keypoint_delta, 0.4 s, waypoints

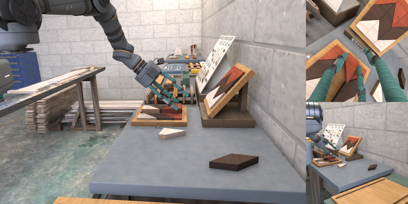R 96 264 909, 72 69 -2, 68 -72 -16, 65. Base. Camera 338, -1 28 96, 100 4 0

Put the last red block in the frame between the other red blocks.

R501505502501499490496505497
